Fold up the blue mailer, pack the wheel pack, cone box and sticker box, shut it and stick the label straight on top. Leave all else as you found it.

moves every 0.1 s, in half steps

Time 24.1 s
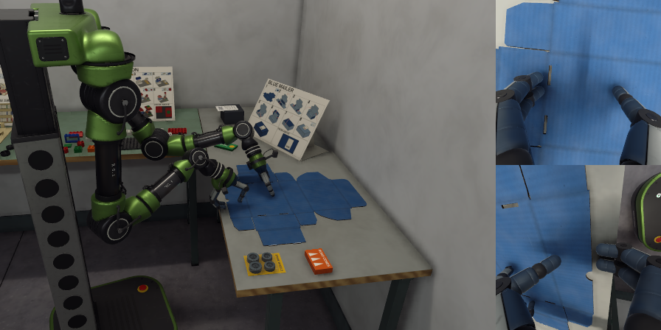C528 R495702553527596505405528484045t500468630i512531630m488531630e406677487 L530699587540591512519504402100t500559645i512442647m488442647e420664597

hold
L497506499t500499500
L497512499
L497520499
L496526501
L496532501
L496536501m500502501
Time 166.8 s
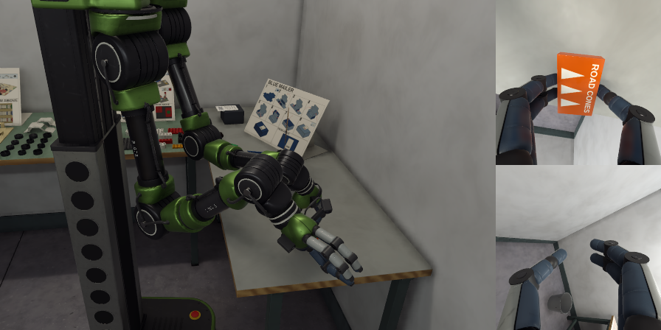C528 R551625381568530433488414450033t500474646i512525647m488525646e453643451 L550681493503600497593498537049t500532644i512466646m488466646e470635543

L416454601491482495500
L416458603491482495500
L419460604494482496500
L419462610495482498500
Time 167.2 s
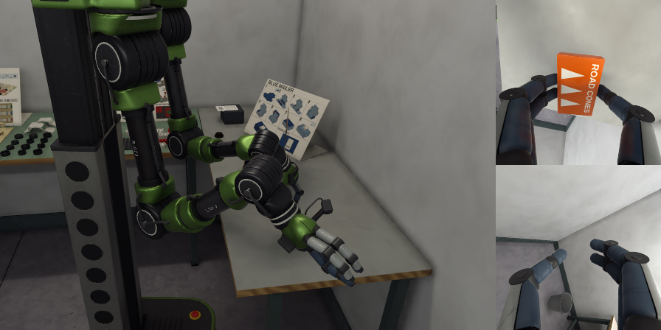C528 R551625381568530433488414450033t500474646i512525647m488525646e453643451 L536674509507599493588497547049t500532644i512466646m488466646e455642558

L422464611496482500500
L423466613497480499500
L428470615497478499500
L430472616498476501500
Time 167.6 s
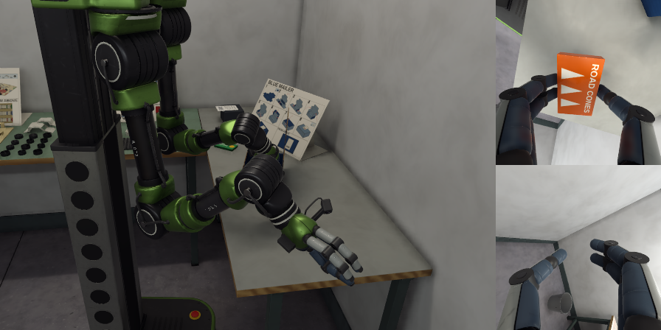C528 R551625381568530433488414450033t500474646i512525647m488525646e453643451 L523668528509599491582498557049t500532644i512466646m488466646e441644570

L435476621499474503500
L439480622501470504500
L445484626504466505500
L452488627504460505500
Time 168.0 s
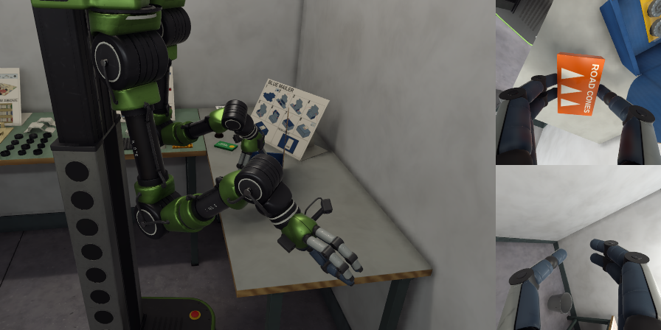C528 R551625381568530433488414450033t500474646i512525647m488525646e453643451 L513665549509599492571499571049t500532644i512466646m488466646e427643578

L460492630504456505500
L473500632502450506500
L485508633504446505500
L504518632504444505500
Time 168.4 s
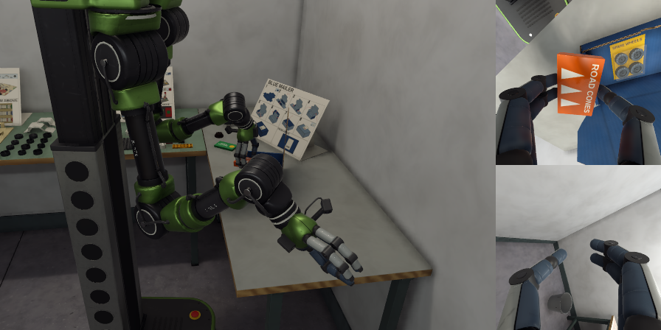C528 R551625381568530433488414450033t500474646i512525647m488525646e453643451 L509665571508600496547500588049t500532644i512466646m488466646e418641576

L519526628505446507500
L540534620505452507500
L556542611505458507500
L574550599504468509500
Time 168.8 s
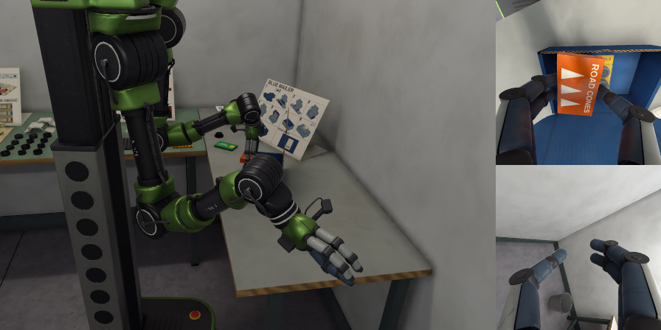C528 R551625381568530433488414450033t500474646i512525647m488525646e453643451 L516671591504600499521500598049t500532644i512466646m488466646e426643569

L581550584504476509500
L562536557503486507500
hold
hold
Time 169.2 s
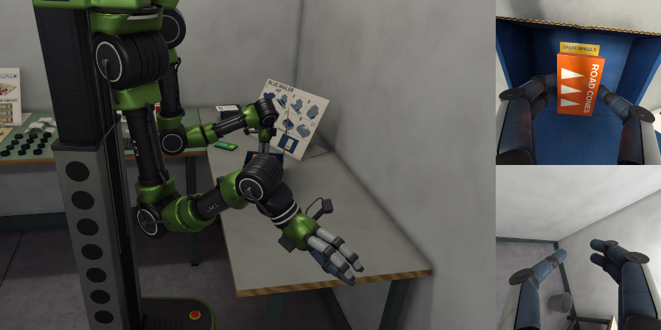C528 R551625382568530433488414450033t500474646i512525647m488525646e453643451 L526677600500600500513500599049t500532644i512466646m488466646e441644570

hold
hold
L500520500
L501544502
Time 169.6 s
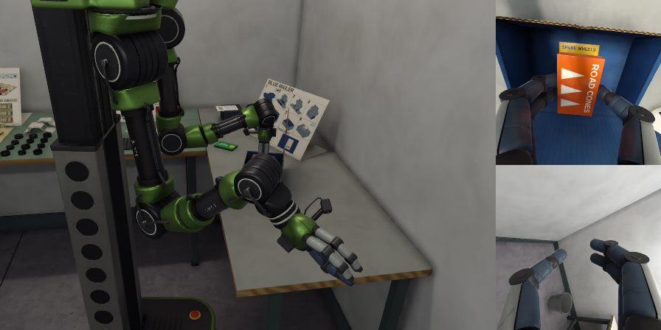C528 R551625381568530433488414450033t500474646i512525647m488525646e453643451 L525678600500600500513500599049t500532644i512466646m488466646e440644570

L499562503
L498564501
L496560501
L496556500
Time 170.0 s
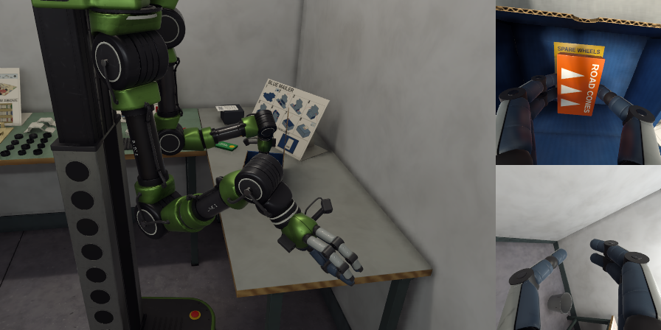C528 R551625382568530433488414450033t500474646i512525647m488525646e453643451 L526690600500600500513500599049t500532644i512466646m488466646e439644570

L498546501
L498536501
L500520500
hold
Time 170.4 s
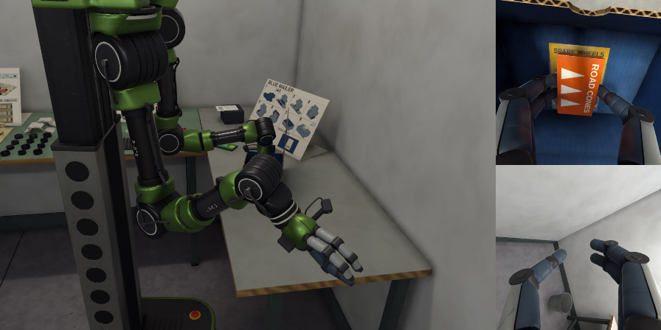C528 R551625381568530433488414450033t500474646i512525647m488525646e453643451 L526695600500600500513500599049t500532644i512466646m488466646e438644570

L498502501
Lt500488498i500510498m500510498
Lt500496500i500504500m500503500
Lt500501500i500499500m500499500
Lt500502500i500498500m500498500
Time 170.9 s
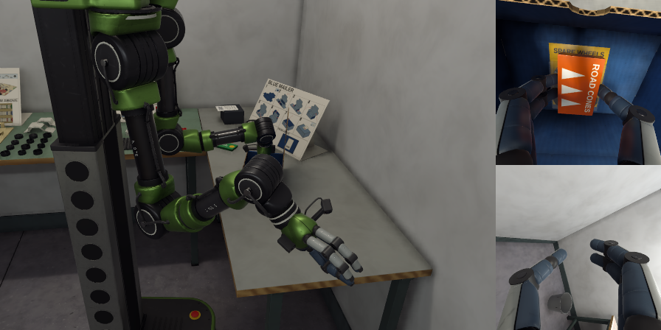C528 R551625381568530433488414450033t500474646i512525647m488525646e453643451 L525696600500600500513500599051t500534645i512466646m488466646e438644570

Lt500502499i500496500m500496500
Lt500503499i500495500m500495500
Lt500508500i500491500m500491500
Li500490501m500490501
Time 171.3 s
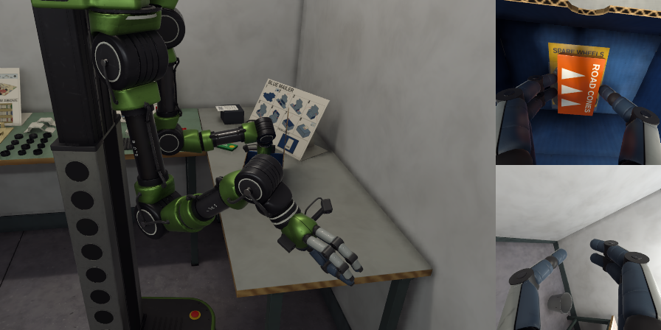C528 R551625382568530433488414450033t500474646i512525647m488525646e453643451 L526696601500600500513500599062t500540645i512461646m488460646e438644570

Lt500505501i500490501m500491501
Lm500493501
Li500494500m500495500
Li500501500m500501500
Li500503500m500503500
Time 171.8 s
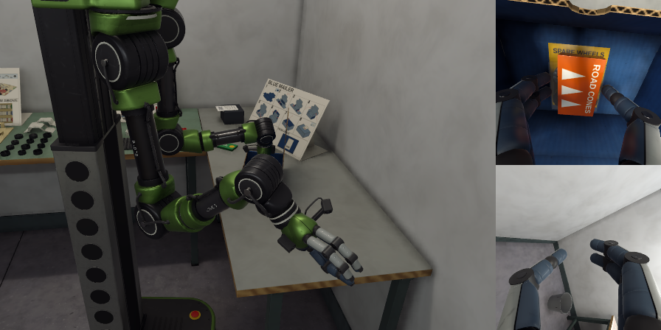C528 R551625381568530433488414450033t500474646i512525647m488525646e453643451 L525696600500600500513500599073t500543645i512453647m488453647e438644570

Li500504500m500504500
Li500504500m500504500
hold
hold
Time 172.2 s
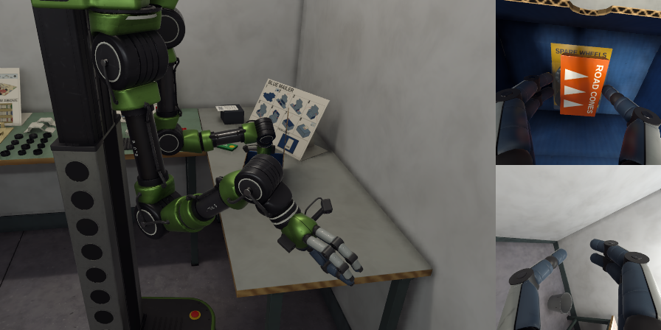C528 R551625381568530433488414450033t500474646i512525647m488525646e453643451 L525696600500600500513500599070t500543645i512456647m488457647e438644570

hold
hold
L498454501t500505500i500496500m500496500
L499410503500498500500t500513500i500488500m500488500
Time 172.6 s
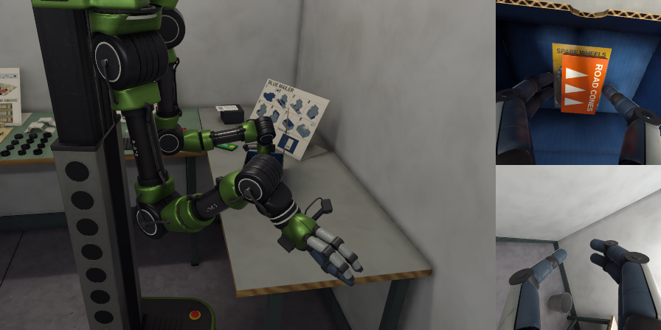C528 R551625382568530433488414450033t500474646i512525647m488525646e453643451 L525692600500600500513500599073t500546645i512455647m488455647e438644570

L495376509500492494500t500521500i500480500m500480500
L487378522500482489500t500521500i500482500m500482500
L470406555499466487500i500485499m500485499
L456440589499452487500t500507500
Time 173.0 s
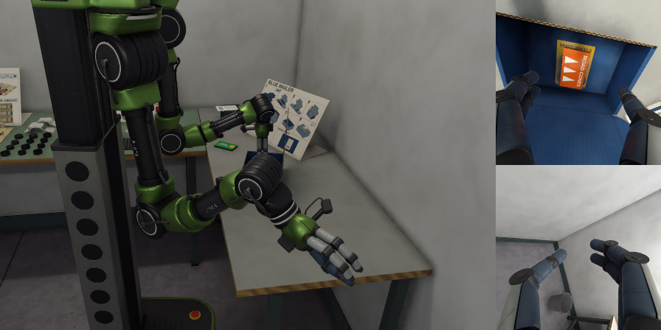C528 R551625381568530433488414450033t500474646i512525647m488525646e453643451 L524675604505600501504499600115t500567646i512436647m488436647e439644570

L446474612500444489500
L443494620500442494500t500501500i500498500
L442508623500444496500
L442516623499446498500
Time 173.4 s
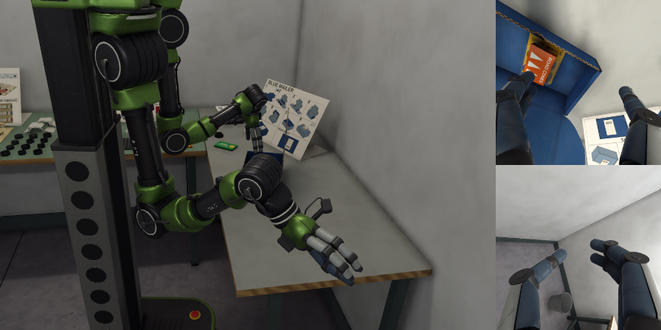C528 R551625382568530433488414450033t500474646i512525647m488525646e453643451 L514672626511599502467501595122t500570646i512431646m488432646e441644570

L442522623500448500500
L442526623501448502500
L443530622501450504500
L443534620500452504500
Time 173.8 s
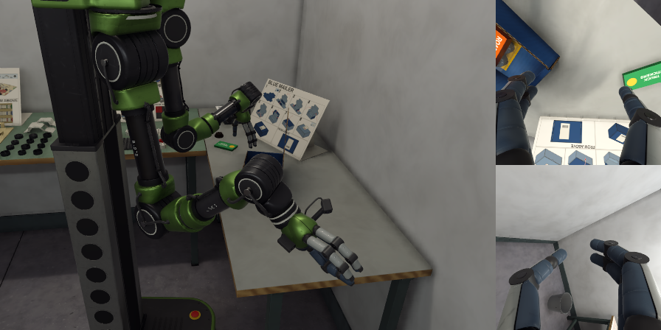C528 R551625382568530433488414450033t500474646i512525647m488525646e453643451 L504676647509599505441501580122t500570646i512431647m488432646e446644574

L442538618500454504500
L442540618498454505500
L441544616496456506500
L442548614494458507500
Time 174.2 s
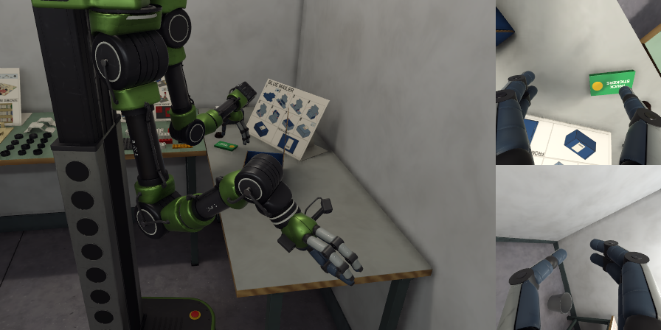C528 R551625382568530433488414450033t500474646i512525647m488525646e453643451 L494684667505600504421501562122t500570646i512431647m488432646e452642585

L442554612495460509500
L444556602493464509500
L459540570494476507500
L477520535497488503500
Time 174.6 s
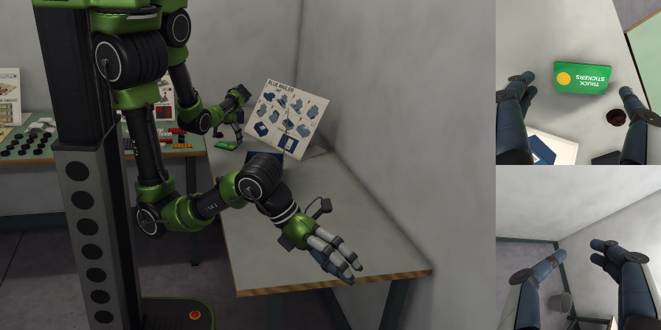C528 R551625382568529433488414450033t500474646i512525647m488525646e453643451 L485692682500600500411500546122t500570646i512431647m488432646e457638599

hold
hold
hold
hold
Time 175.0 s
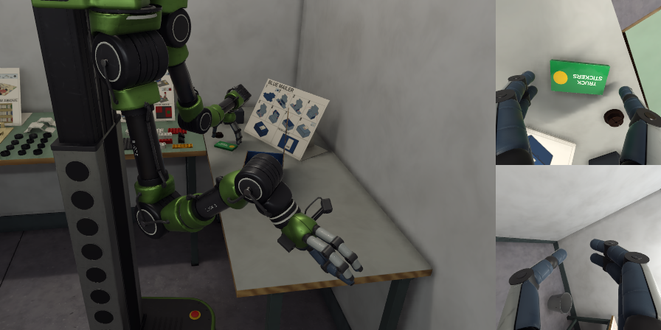C528 R551625382568530433488414450033t500474646i512525647m488525646e453643451 L485692683500600500411500545122t500570646i512431647m488432646e458638600

hold
L501514502
L500528504500502500500
L499540503
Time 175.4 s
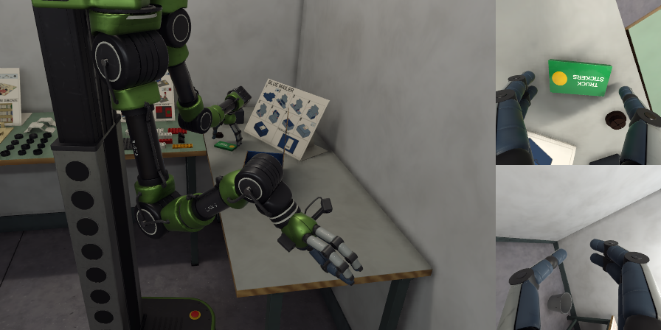C528 R551625382568530433488414450033t500474646i512525647m488525646e453643451 L485694683500600500411500545122t500570646i512431647m488432646e458637600

L498540501t500496500i500504500m500504500
L497532499t500497501i500503501m500503501
L499522498t500491502i500507502m500507502
Lt500499500i500501500m500501500
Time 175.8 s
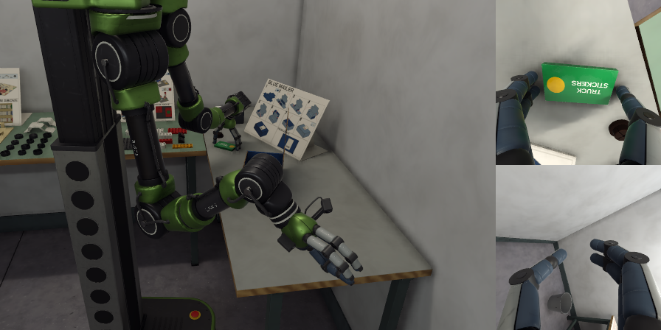C528 R551625382568530433488414450033t500474646i512525647m488525646e453643451 L485700684500600500411500546114t500566646i512434647m488435647e458637601

Lt500493501i500506501m500506501
Lt500487502i500511502m500511502
L497502499t500482502i500515502m500515502
Lt500485501m500514501
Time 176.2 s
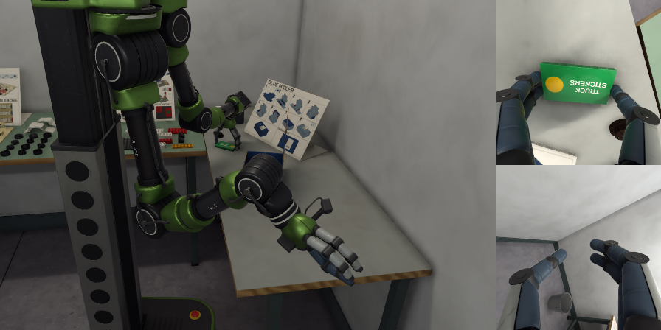C528 R551625382568530433488414450033t500474646i512525647m488525646e453643451 L485700684500600500411500546096t500555648i512442648m488442648e458637601

Lt500487500i500512501m500512501
Li500512500m500513500
Lt500487499i500513500
Lm500514500
Lt500485500i500514501m500515501
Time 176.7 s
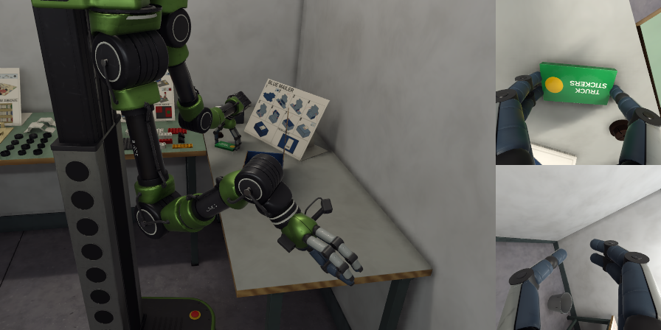C528 R551625382568530433488414450033t500474646i512525647m488525646e453643451 L485701684500600500411500546095t500555646i512442647m488443647e458637601

Lt500484500i500515501m500516501
L497496497
L498458494502502499500
L503414486502508499500
L517390461505518496500
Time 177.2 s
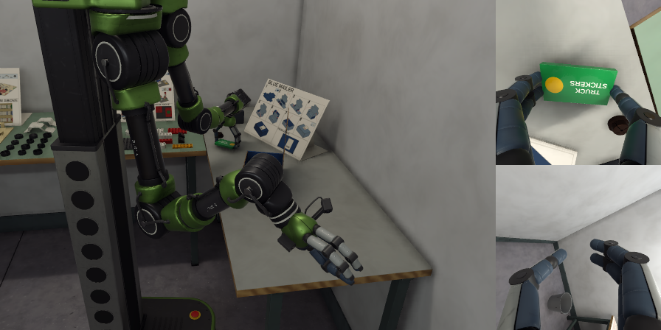C528 R551625382568529433488414450033t500474646i512525647m488525646e453643451 L485695683501600501412500547095t500555646i512443647m488443647e457638599

L532396429504526494500
L542420401504534494500
L552436388504540494500
L555454381503544497500
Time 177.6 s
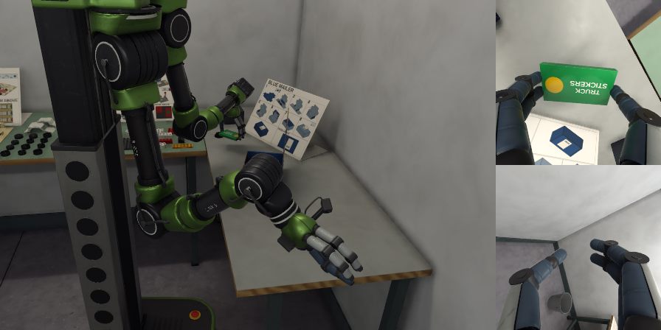C528 R551625382568530433488414450033t500474646i512525647m488525646e453643451 L492680669504600503422501562095t500555646i512443647m488443647e454641588

L557462378503544497500
L557472378501546497500
L558476375499548498500
L558484375497552499500
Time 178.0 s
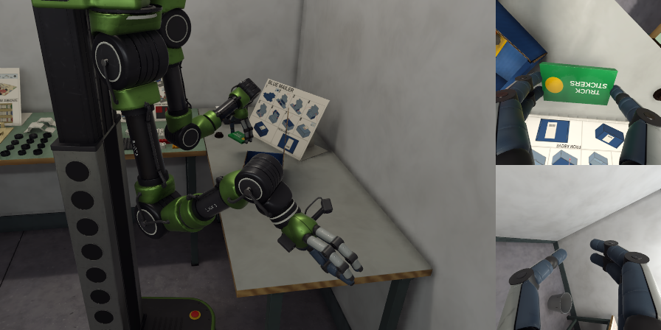C528 R551625382568530433488414450033t500474646i512525647m488525646e453643451 L502674648506600504441501581095t500555646i512443647m488443647e448644577

L560488375498552501500
L560494375498554501500
L559500373499556503500
L557506374499558503500
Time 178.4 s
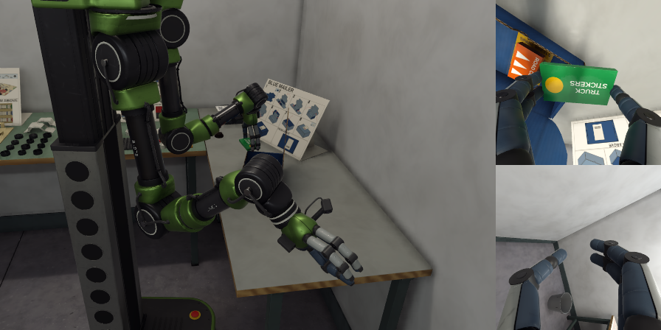C528 R551625382568530433488414450033t500474646i512525647m488525646e453643451 L512672630506600502465500594095t500555646i512443647m488443647e443644571

L557512374498558505500
L558520375499560507500
L554528381499558509500
L535524417500542504500
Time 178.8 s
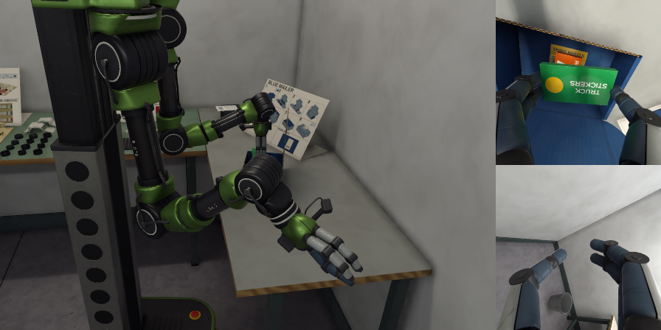C528 R551625382568530433488414450033t500474646i512525647m488525646e453643451 L522675608502600501499499600095t500555646i512443647m488443647e441644570

L517514457
hold
hold
hold
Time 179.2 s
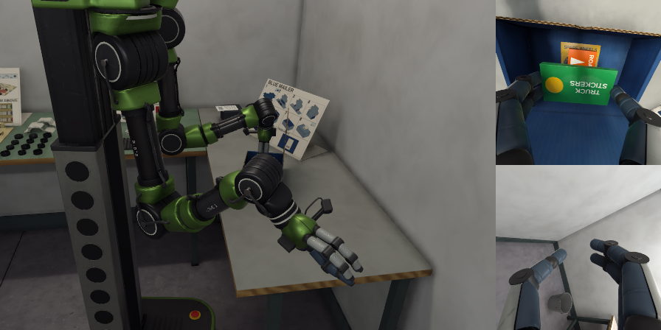C528 R551625381568530433488414450033t500474646i512525647m488525646e453643451 L525677600501600501513499599095t500555646i512443647m488443647e440644570

L500524500
L500548500
L499564498
L498560501
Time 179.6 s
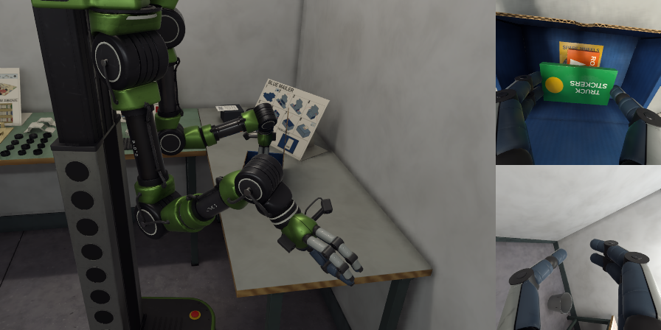C528 R551625381568530433488414450033t500474646i512525647m488525646e453643451 L526684600501600500513500599095t500555646i512443647m488443647e439644570

L498548501
L498536501500500500500
hold
L498508501
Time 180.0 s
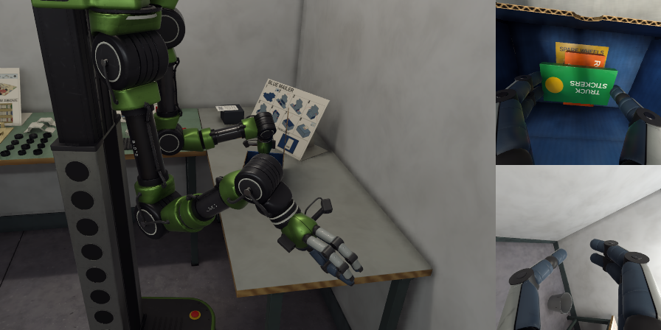C528 R551625382568530433488414450033t500474646i512525647m488525646e453643451 L526691600500600500513500599095t500555646i512443647m488443647e438644570

hold
Lt500487500i500511500m500512500
L498500501t500496500i500504500m500504500
Lt500501500i500499500m500499500
Lt500502500i500497500m500497500
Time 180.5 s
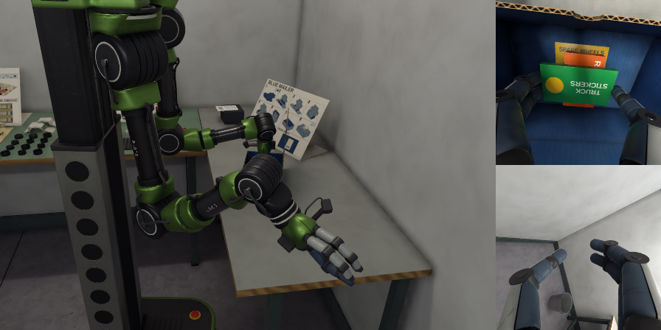C528 R551625382568530433488414450033t500474646i512525647m488525646e453643451 L526691600501600500513500599098t500557646i512442647m488442647e438644570

Lt500503501i500496501m500496501
Lt500504501i500496501m500496501
Lt500507500i500496500m500496500
Lt500506499
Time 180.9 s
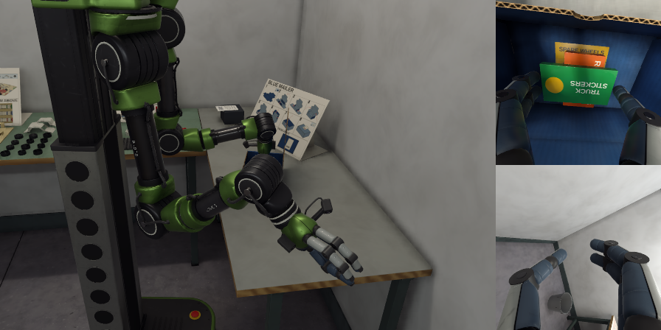C528 R551625381568530433488414450033t500474646i512525647m488525646e453643451 L526691600501600500513500599108t500562646i512437648m488437647e438644570

Li500498499m500498499
Lt500503499
hold
Lt500501500
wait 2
L498468501
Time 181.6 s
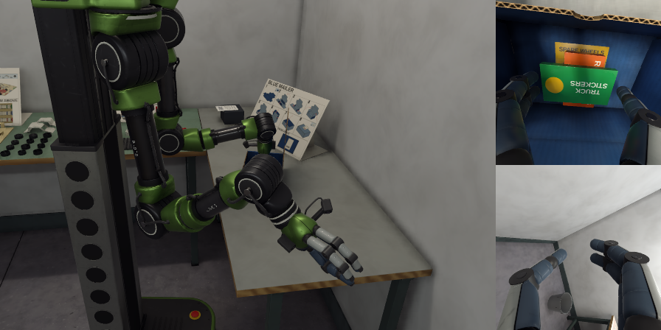C528 R551625381568530433488414450033t500474646i512525647m488525646e453643451 L526691600501600500513500599114t500566645i512435647m488435647e438644570

L497436499t500496500i500504500m500504500
L499410498497494497500t500488500i500512500m500512500
L500406494494488496500t500488500i500512500m500512500
L504412479489476494500t500488500i500512500m500512500
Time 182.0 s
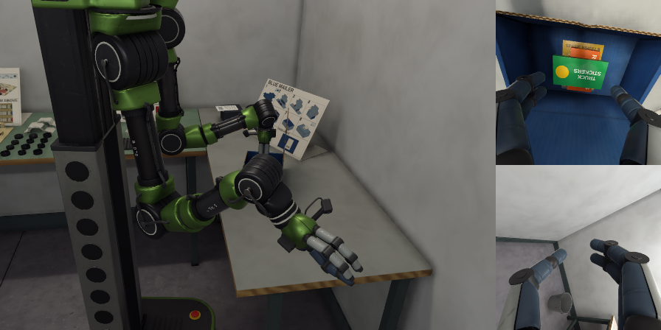C528 R551625381568530433488414450033t500474646i512525647m488525646e453643451 L526679600502600499510501600095t500557646i512445647m488445647e440644570

L508426462484468491500t500488500i500512500m500512500
L507452465486474493500t500488500i500512500m500512500
L504476479t500488500i500512500m500512500
Lt500488500i500512500m500512500
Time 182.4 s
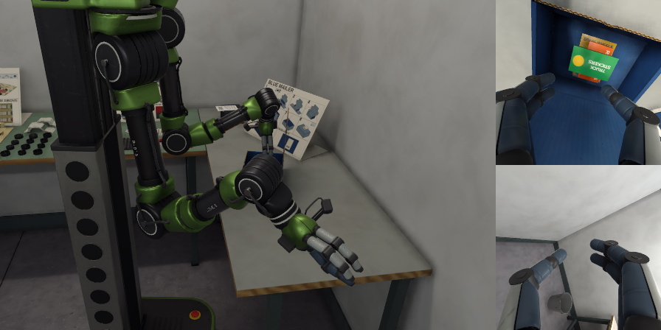C528 R551625381568530433488414450033t500474646i512525647m488525646e453643451 L527669594507599493496508600067t500543646i512459647m488459647e444644571

L498498501498498501500t500488500i500512500m500512500
Lt500488500i500512500m500512500
Lt500497500i500502500m500502500
Lt500491498i500507499m500507499
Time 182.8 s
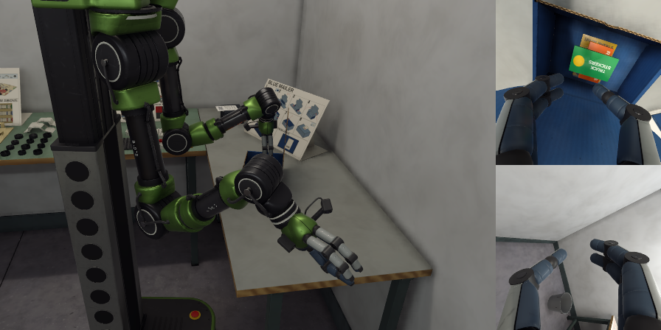C528 R551625382568530433488414450033t500474646i512525647m488525646e453643451 L527669594507599492495508599043t500530646i512470647m488470647e445644571

Lt500498500i500501500m500501500
Lt500492498i500507499m500507499
Lt500500501i500502500m500502500
Lt500495499i500505499m500505499 B498505502
